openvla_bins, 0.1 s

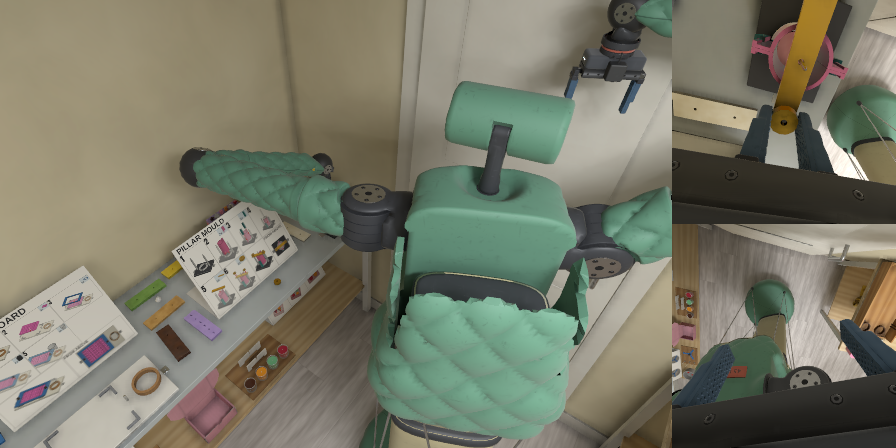R 592 -271 983, 4 73 69, 98 11 -18, 110. L -46 -70 1750, 5 73 69, 81 37 -45, 25. Base. Camera 1289, -4 -72 -69

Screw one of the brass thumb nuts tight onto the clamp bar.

128 128 128 128 128 128 255 128 128 128 128 128 128 84 128 128 128
